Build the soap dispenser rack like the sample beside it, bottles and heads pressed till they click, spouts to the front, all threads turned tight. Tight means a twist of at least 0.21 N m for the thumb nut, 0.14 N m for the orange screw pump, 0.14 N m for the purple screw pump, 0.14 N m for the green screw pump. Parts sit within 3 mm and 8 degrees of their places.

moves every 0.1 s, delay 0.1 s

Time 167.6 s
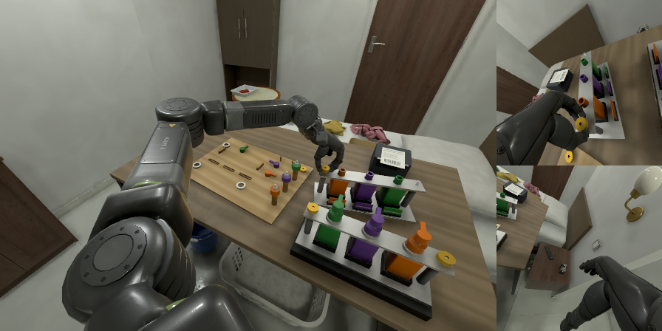C538 R619548213500600500582500558096t515488623i521606624m504606625r487607622l472604602e572512125 L558603380500600500402500478023t515472624i524436626m506433626r490458557l478458552e460549358 E554537

L500500501500459500500t500503500i500498500m500498500
L500500500500456500500i499498500m500498500
L501499500500451500500
L501498500500447500500
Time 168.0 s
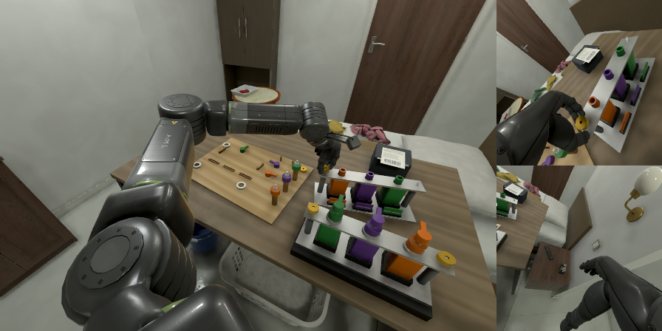C538 R619548213500600500582500558096t515488623i521606624m504606625r487607622l472604602e572512125 L558603380500600500432499427029t515475624i523432626m506431626r490458557l478458552e461547358 E554537

L501498500500446500500
L501499500501445500500i500499500r500500502l500501501
L501500500500445501500t500498500i501503500m500502500r500502508l500502507
L500500499500445501500t500494500i501507500m500506500r500502509l501502508e552501491
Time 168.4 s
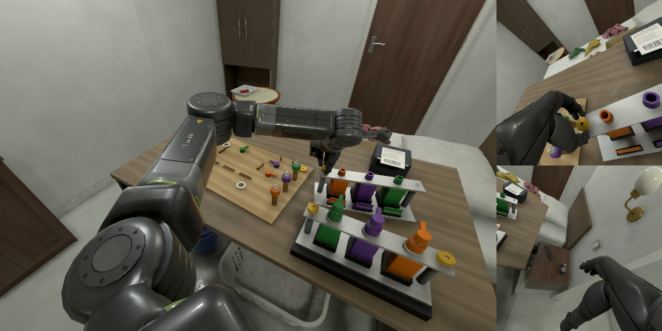C538 R619548213500600500582500558096t515488623i521606624m504606625r487607622l472604602e572512125 L558603380501600500502500400029t515475624i523431626m506430626r490458558l478459553e477547358 E554537

L500500499500446501500
L500500499500476501500t500501500i500507500m500506500
L500500499499516501500i500502499m500506499e487497503
L498500500499545500500t502496499i499505498m500502499
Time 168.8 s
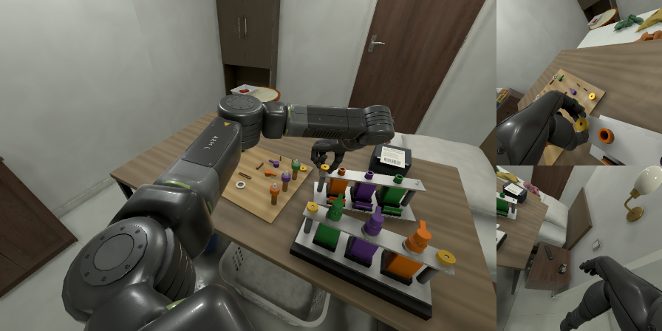C538 R619548213499600500582500558096t515488623i521606624m504606625r487607622l472604602e571512125 L558602380500600501549501413022t514474625i524437627m506436626r490460566l479461560e492548354 E554537

L498500499499554500500t501490498i499506498m500503498r500500498l500500498
L499499499499555500500t501489498i499507498r500500497e451498506
L500499499499554500500t500491498l501500497
L500499499500554499500r500500497
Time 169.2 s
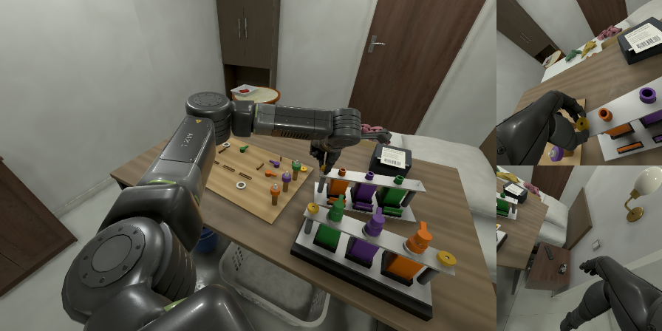C538 R619549213500600500582500558096t515488623i521606624m504606625r487607622l472604602e572512125 L558603380499600500477500403020t515472625i525436626m506438625r490460564l479461558e476548357 E554537

L500500498500553499500r500500497l501500497
L499499498499550499500
L499499499499545500500r500500497l500500498
L500499499499543499500
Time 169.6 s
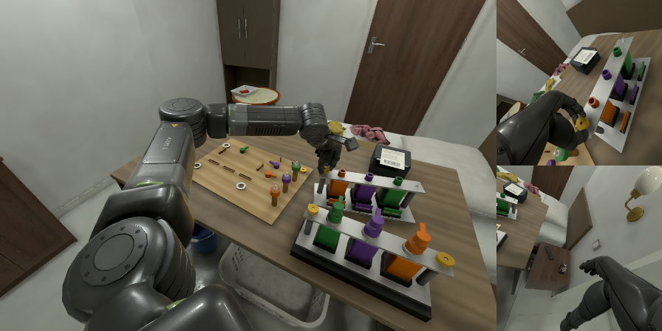C538 R619549213499600500582500558096t515488623i521606624m504606625r487607622l472604602e572512125 L558604380499600500418500443020t515471624i525436626m506437625r490460561l479461555e461549357 E554537

L500499499499541499500m500504499r500499498l500499498
L499499499499541500500
L499499499499529500500t500496499i499505499m500502499
L499499499499499500500t500499500i500501500m500501500r500501501l500501501
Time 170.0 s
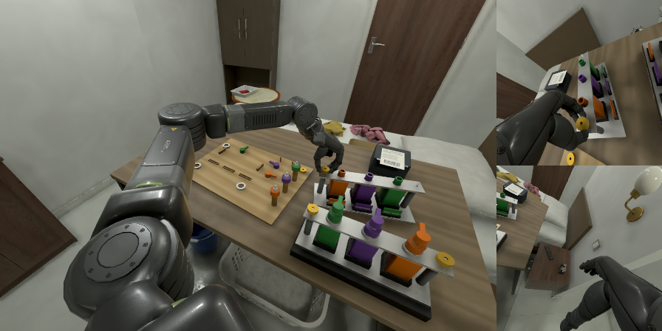C538 R619549213500600500582500558096t515488623i521606624m504606625r487607622l472604602e572512125 L558604380500600501400500496020t514471624i525436626m506437625r490459559l479460553e460552358 E554537

L499499499499473500500t500501500i500499500m500499500
L499499498500461500500t500501500i500498500m500498500
L499499499500458500500t501502500i500498500m500498500
L500499500500457500500t501503500i500497500m500498500
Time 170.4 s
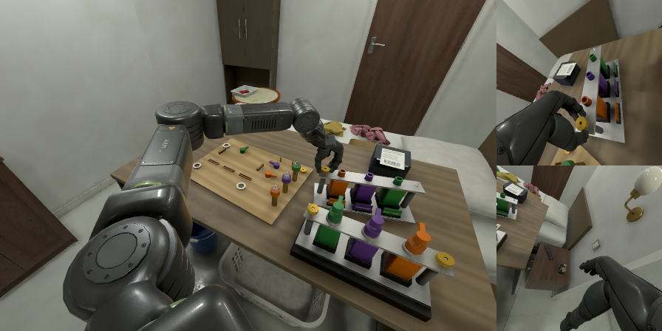C538 R619549213500600500582500558096t515488623i521606624m504606625r487607622l472604602e572512125 L559604380500600500407500462024t514473624i525434626m506434626r490460560l478461554e459551358 E554537

L501500501500453500500t500503500i500496500m500498499
L501499500500450500500
L501499500500447500500t500501500i500497500r500500501l500500501e536495501
L501499500500446500500i499499499r500500503l500500503
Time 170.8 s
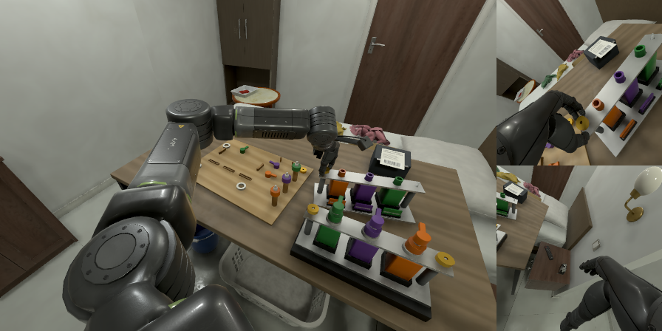C538 R619549213500600500582500558096t515488623i521606624m504606625r487607622l472604602e572512125 L558604380500600499451499413030t514476624i525430626m506431625r490460560l478461554e465550358 E554537

L501499500501445500500i499501499r500499503
L500498500500445500500t501497500i499506499m500501500r500499505l501500504e550500494
L500499500500445501500t501495500m500504500l501500503
L500500499500450501500t501495500i500505500e548497488
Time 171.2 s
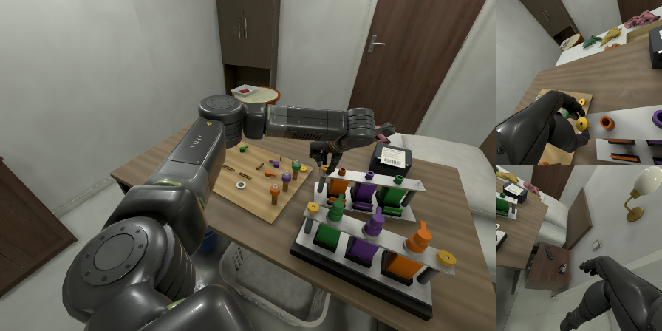C538 R619548212500600500582500558096t515488623i521606624m504606625r487607622l472604602e571511125 L558602380501600500525500403028t515475624i524433625m506431625r490460565l479461558e482548357 E554537

L500499499500484501500t501500500i500504500m500504500r500500501
L499499500499524500500i499500500m500504500e479491505
L498500500499548500500t500496499i499501499m500501499
L498499499500554500500t500492498i499502499m500501499r500500497l500500498
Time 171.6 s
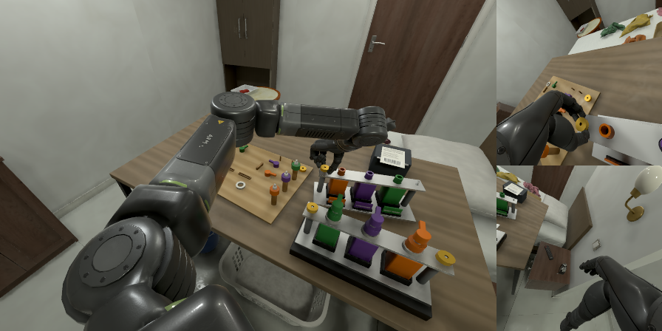C538 R619548212499600500582501558096t515488623i521606624m504606625r487607622l472604602e571511125 L558602380500600500531500405024t515474625i523436625m506436625r490459566l479461559e489546355 E554537

L499498499500555500500t500491498m500501499
L500499500500555500500i500504499r500500497l501500497
L500499500499553499500t500495499i500506499r500500497
L500499500499552499500r500500497l501499498e465504499
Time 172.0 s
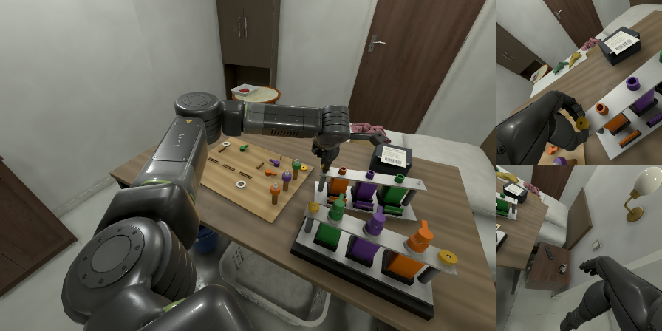C538 R619547212500600500582500558096t515488623i521606624m504606625r487607622l472604602e571511125 L558602380499600500455500411021t515471624i523434625m506436625r490460563l479461557e470547358 E554537

L500499500500549499500m500502499r500500497l500500498
L500499499500545499500
L500499499500542500500t500497499i499503499l500500499
L500499499499541500500t500499500i500501500m500501500r500500501l500500501
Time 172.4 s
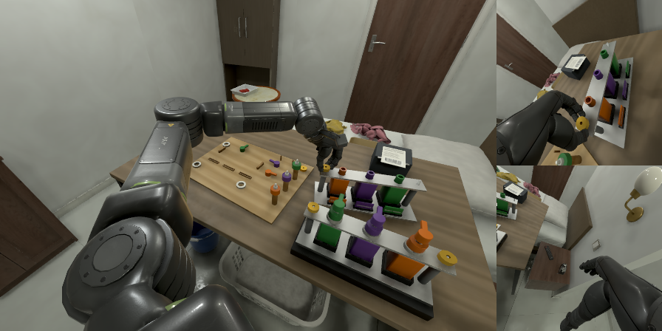C538 R619548212500600500582500558096t515488623i521606624m504606625r487607622l472604602e571512125 L558602380500600500413500451021t515471624i524435626m506436624r490460560l479461555e459549357 E554537

L500499499499541500500t500501500i500499500m500499500
L500499499500532499500t500501500i500499500m500498500
L500499499500517499500t500502500i500498500m500497500
Lt500502500i500498500
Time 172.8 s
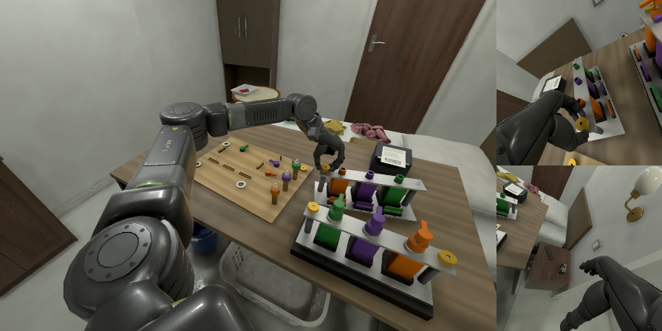C538 R619548212500600500582500558096t515488623i521606624m504606625r487607622l472604602e571512125 L558602380500600500400500506024t515473624i524433626m506434625r490460561l479461555e461552358 E554537

Li500498500m500498500
Lt500502500i500498500r500500502l501500502
Li500499500l500500502
Lm500499501r500500502
L500500500r500500502l500500502
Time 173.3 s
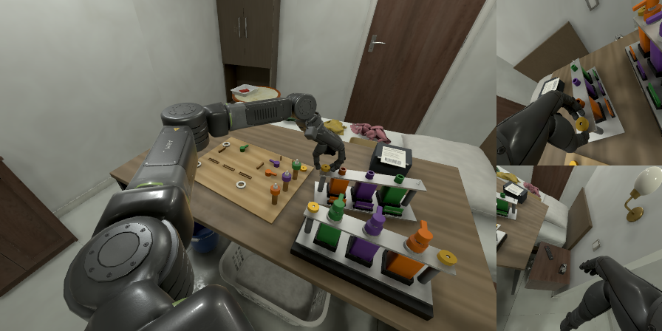C538 R619548212500600500582500558096t515488623i521606624m504606625r487607622l472604602e571511125 L558602380500600500400500507029t515475624i524431626m506431625r490460563l479461557e462552358 E554537

hold
Lr500500502
Ll500500501
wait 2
L500500499500484500500
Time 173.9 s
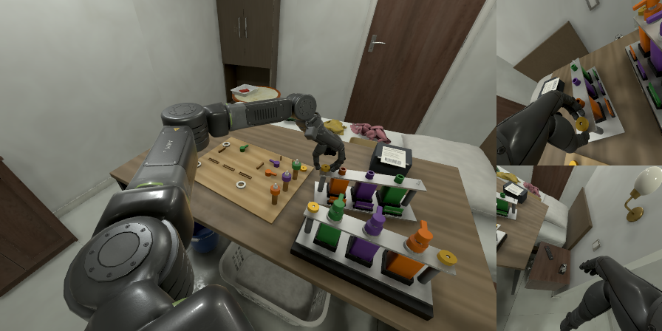C538 R619548212500600500582500558096t515488623i521606624m504606625r487607622l472604602e571511125 L558602380500600500400500507030t515475624i524431626m506431626r491460566l479461559e462552358 E554537

L500500499500468501500
L500499500501460500500
L500498500501459500500
L500498500500458500500
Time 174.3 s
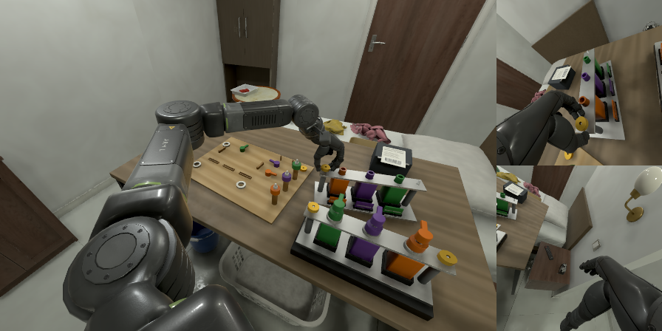C538 R619548212500600500582500558096t515488623i521606624m504606625r487607622l472604602e571511125 L558603380499600500404499472030t515475624i524431626m506431626r490460566l478461559e459551357 E554537

L501499500500455500500
L501499500500452500500
L501499500500449500500
L501499500500446500500e540497500
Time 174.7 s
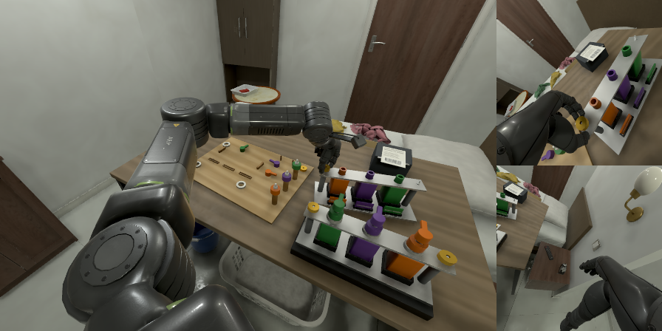C538 R619548212500600500582500558096t515488623i521606624m504606625r487607622l472604602e571511125 L558602380499600500438499421030t515475624i524431626m506431626r490460566l478461559e464549358 E554537

L501500500501445500500
L500499500501445501500i500502500m500501500e550497494
L500500499500445501500t500496500i500506500m500505500
L500500499499445501500i500506500m500505500e549501488
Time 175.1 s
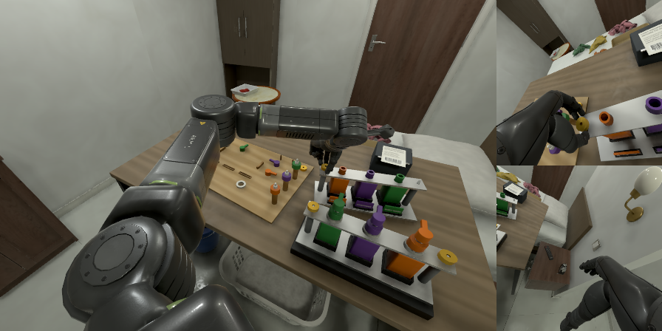C538 R619547212500600500582500558096t515488623i521606624m504606625r487607622l472604602e571511125 L558602380500600500509500400030t515475624i524431626m506431626r490460566l478461559e481549357 E554537

L499501499499472501500t500499501i500507500m500506500e526495493
L499499500500513500500t501502500m500506500
L499499500500543500500t501497499i499503499m500502499
L498500499500553500500t501492498i499504498m500503498r500500498l500500498
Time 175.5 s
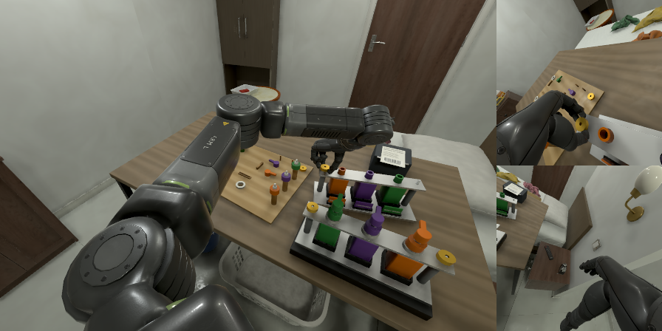C538 R619548212499600500582501558096t515488623i521606624m504606625r487607622l472604602e571512125 L558602380500600500544500410023t515474625i524437626m506436626r490460566l478461559e490547355 E554537

L499499499500555500500t500492498i499503498m500501498r500500497l501500497
L500499499499555500500t499495499m500501499e451501504
L500499499499554500500i499505498r500500497l501499498
L500499499499552499500t499495499i499506498r500500497l500500498
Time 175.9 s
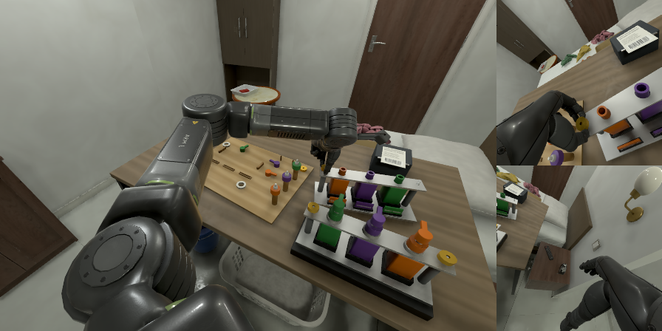C538 R619548212500600500582500558096t515488623i521606624m504606625r487607622l472604602e571512125 L558603380499600500469500405021t516472624i524436625m506437625r491460563l479461557e472548358 E554537

L499499499500549499500m500503499l500500498
L499498499500546499500r499499497l500500498
L499498499499543499500l500499498e490501499
L500498500499541499500m500503499
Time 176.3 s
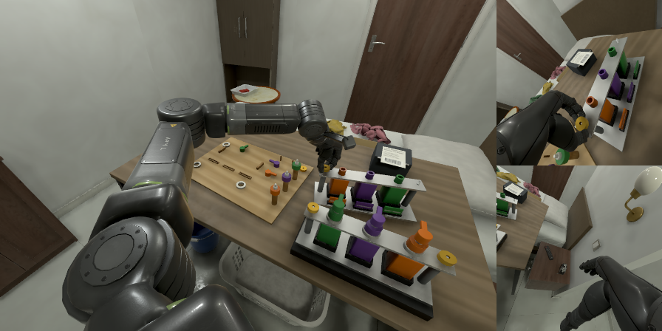C538 R619548212500600500582500558096t515488623i521606624m504606625r487607622l472604602e571512125 L558603380499600501415499448021t515472624i524436625m506436625r490460560l479460554e460550357 E554537

L500498500499541499500
L500498499499531499500t500497499i500504499m500502499r500499499
L499498499500502499500t500499500i500501500m500501500r500499500
L499499499500474500500t500501500i500499500m500499500r500500501
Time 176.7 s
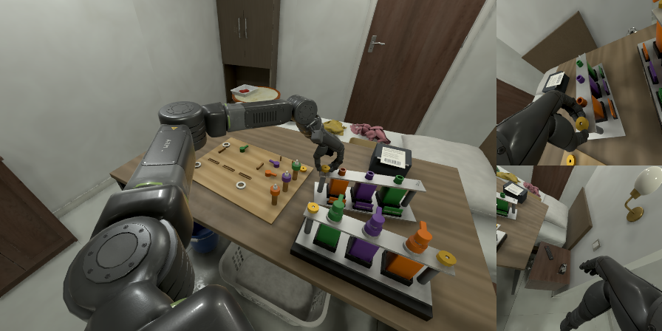C538 R619548212500600500582500558096t515488623i521606624m504606625r487607622l472604602e571512125 L558603380500600500400500498021t514472624i524436625m506436625r490459558l478460553e461552358 E554537

L499498499500461500500t500501500i500498500m500498500r500501501
L499499499500458500500t501502500i500498500m500498500
L500499500500457500500i500497500m500498500
L501500500500453500500t500501500
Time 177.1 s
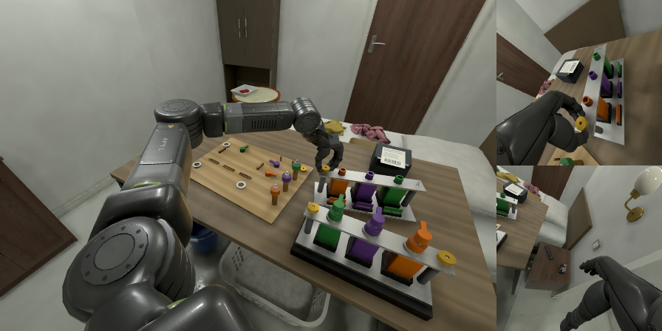C538 R619548213500600500582500558096t515488623i521606624m504606625r487607622l472604602e572512125 L558603380500600500410500455026t514474624i524433625m506433626r490459559l479460553e459550358 E554537

L501500501500450500500i499499500m500500499
L501499500500447500500t500501500m500499500r500500501l500500502
L501499500500446500500r500500503l500501504
L500499500501445501500m500499500r500500504
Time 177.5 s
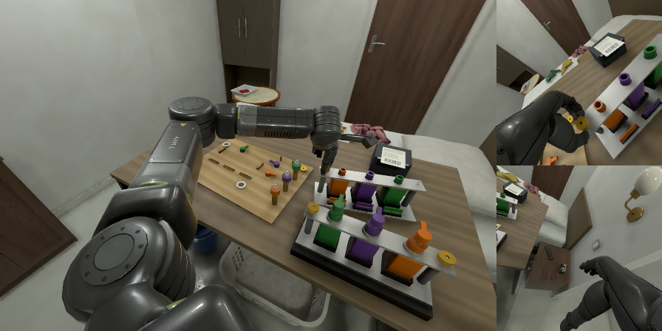C538 R619548213500600500582500558096t515488623i521606624m504606625r487607622l472604602e572512125 L558603380500600499459499409028t514475624i523431625m506432625r490459559l478460553e468549358 E554537

L500499500500445501500t501499500i501502500m500502500r500500506l501501505
L500500499500445501500t501496500i501505500m500505500e552500490
L500500499500451501500i500505500e547497488
L500499499500484500500t500501500i500506500m500505500e516492496
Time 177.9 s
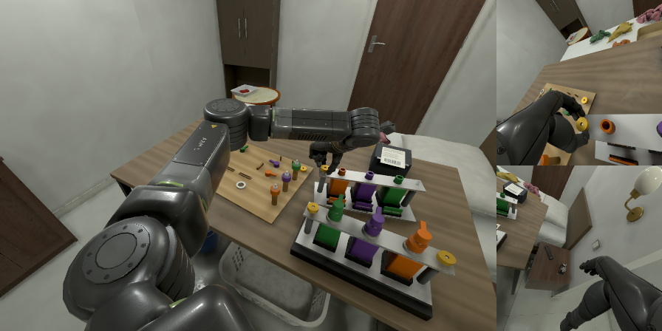C538 R619548213500600500582500558096t515488623i521606624m504606625r487607622l472604602e571512125 L558603380501600500526500403028t515475624i524432626m506432625r490460565l479461559e488550356 E554537

L499500500499524500500t500501500i500501500m500501500
L498500499499549500500t500496499i499503499m500503499r500500499l500500499
L498498499500554500500t501492499i499503499m500504498r500500497l500500497
L499499499500554500500l501500497
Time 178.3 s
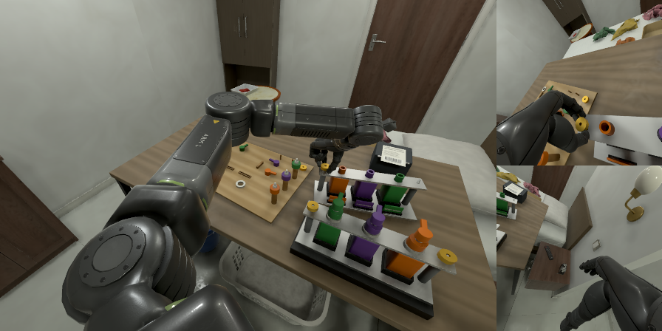C538 R619547212500600500582500558096t515488623i521606624m504606625r487607622l472604602e571511125 L558602380500600500521500402023t515474624i524436626m506436626r490459566l479461560e484547356 E554537

L500499499500555500500i500505499r500500497e453502503
L500499499499554499500t499494499i499506498r500500497l501499497
L500499499499553499500
L500499499500549499500r500500497l500500498
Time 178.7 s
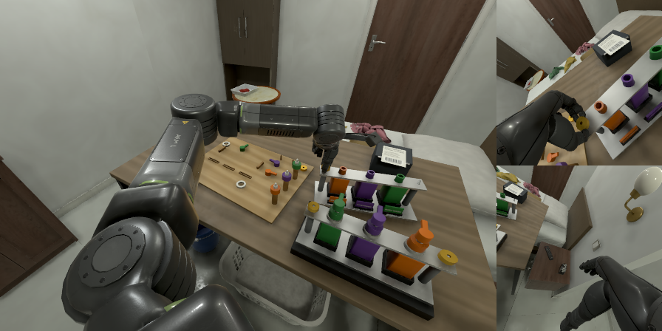C538 R619547212500600500582500558096t515488623i521606624m504606625r487607622l472604602e571511125 L558602380499600500447499415021t515471624i524435626m506437625r490460562l479461556e466548358 E554537

L500499499500545499500t500495499r500500497l500500498e484500498
L500499499499542500500
L500499499499541500500
L500500499499542499500r500499499l500499499
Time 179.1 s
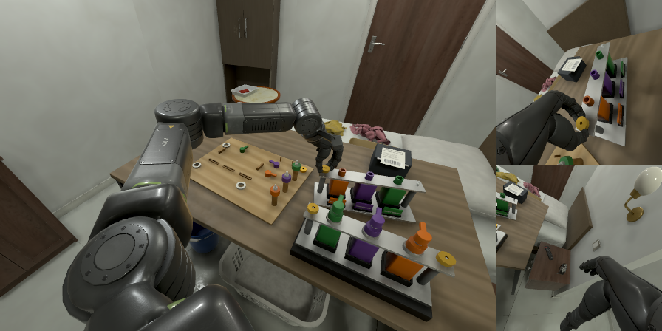C538 R619549213500600500582500558096t515488623i521606624m504606625r487607622l472604602e572512125 L558604380499600500406499465021t515471624i523435626m506436625r490460559l479460553e459550357 E554537

L500499499499523499500t500498500i500503500m500501500
L500499499500491500500t500501500i500499500m500499500r500500501l500500501
L499499498500468500500r500501501l500501501
L499499498500460500500t500501500i500498500m500498500
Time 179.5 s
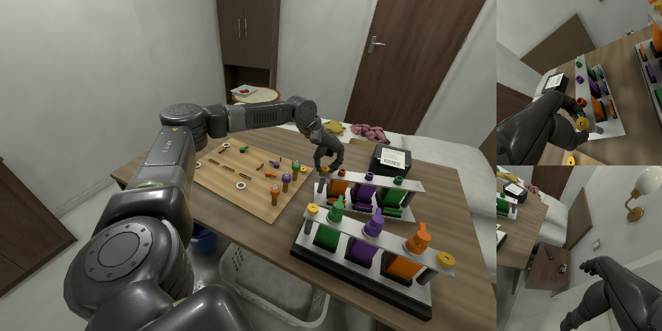C538 R619549213499600500582501558096t515488623i521606624m504606625r487607622l472604602e572512125 L558604380499600500400499492022t514472625i524435626m506436625r490459558l479459553e460552357 E554537

L500499499500458500500t501502500i500497500m500498500
L500499501500456500500t500503500i500496500m500498500
L500499501500452500500m500499499
L501499500500449500500t500501500
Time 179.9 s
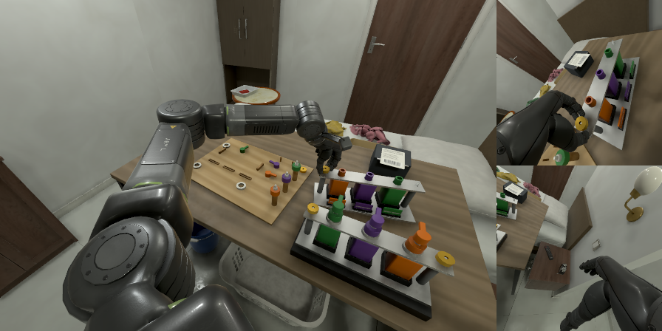C538 R619549213500600500582500558096t515488623i521606624m504606625r487607622l472604602e572512125 L558604380499600500421499438028t514474624i524431626m506432626r491460559l478460554e461550358 E554537

L501499500501446500500m500499500r500500502l500500502e538497501
L501499500501445500500i500501500l501501504
L500499500500445500500
L501498500500445500500t501495500i500505500m500504500r500500505l500500504e551498492
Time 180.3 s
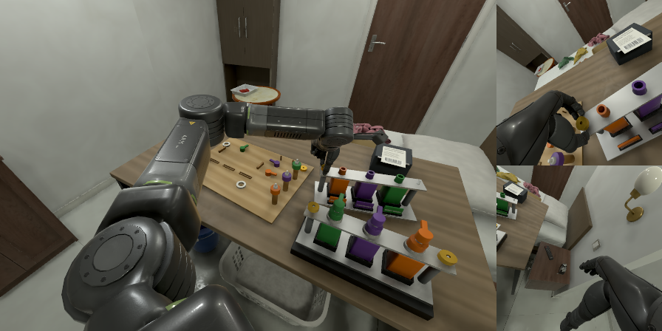C538 R619547212500600500582500558096t515488623i521606624m504606625r487607622l472604602e571511125 L558602380500600500483500401030t514476624i524430626m506431625r491460561l478461555e474548358 E554537

L500500500499445501500i500506500m500505500
L500500499500458501500t501498500i500506500m500505500e541494489
L499501499500497501500t500501500i500507500m500505500
L499499500500533500500t500497499i500503499m500501499e471491507
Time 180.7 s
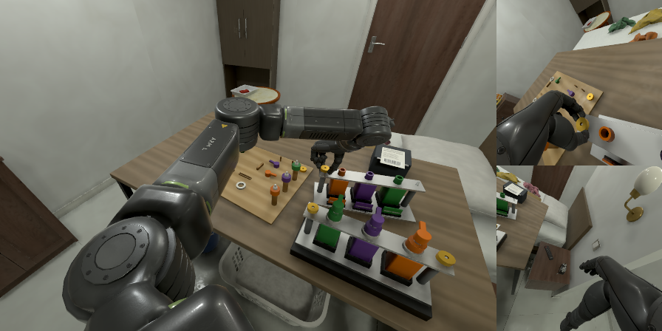C538 R619548213499600500582500558096t515488623i521606624m504606625r487607622l472604602e571512125 L558603380500600500552500414023t515473625i524435626m506435626r491460565l478461559e493549354 E554537

L498500499499551500500t501492498i499504498m500503498r499500498l501500498
L498499499499555500500t501491498r500500497
L499499499500556500500t499492498m500503499r500500497l501500497
L499499500500555500500i499505499r500500497
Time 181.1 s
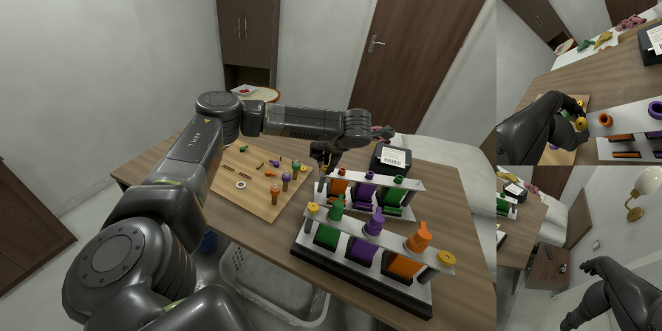C538 R619548213500600500582500558096t515488623i521606624m504606625r487607622l472604602e571512125 L558603380500600500497500400021t517472624i524436625m506436625r490460564l479461558e478547357 E554537

L499499500500553500500t498494499r500500497l500500498
L499499500499552499500r500500497l500500498
L499499500499548499500e475501498
L499499500500544499500r500499498l500499498
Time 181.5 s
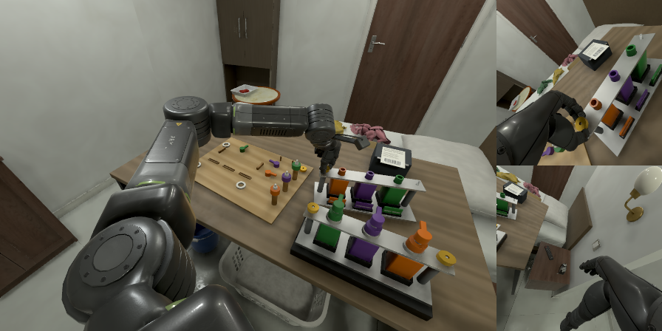C538 R619548212500600500582500558096t515488623i521606624m504606625r487607622l472604602e571512125 L558603380499600500429499430021t516471624i524436626m506435625r490460560l479461555e462549358 E554537

L499499500500542499500t499497499i500503499m500502499r500499500l500500499
L499499500500541499500t501500500i500501500m500501500r500500501l500500501
L499498501500540499500t500501500i500499500m500499500
L500498500499529499500t500502500i500498500m500498500
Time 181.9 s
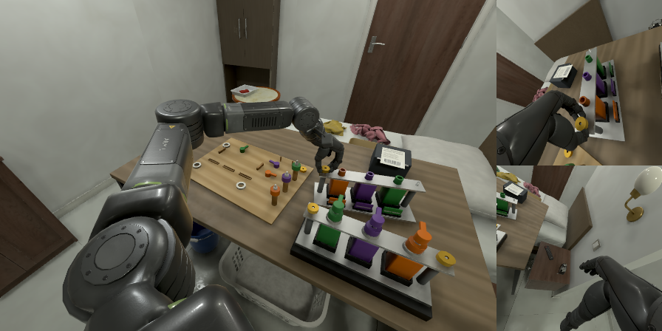C538 R619548213500600500582500558096t515488623i521606624m504606625r487607622l472604602e572512125 L558604380499600500402499482022t516472624i524436626m506435625r491460560l479460554e460551358 E554537

Lt499502500i500498500m500498500
Lt500503500i500498500m500497500
L500499500500500500500i500498500
Lt500501500i500497500r500500502l500500502
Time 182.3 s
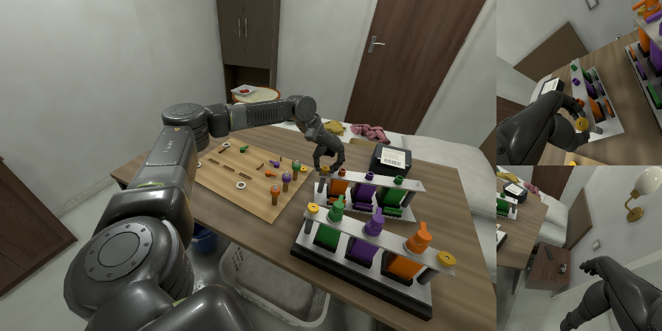C538 R619548213500600500582500558096t515488623i521606624m504606625r487607622l472604602e572512125 L558603380500600500400500508028t516475624i524433626m506432625r491460560l478460555e462552358 E554537

hold
L500500500500494500500t499500500r500500502
L499500500500479500500i500500499r500500502l500500502
L499499500500466500500
L500498499500460500500r500500502
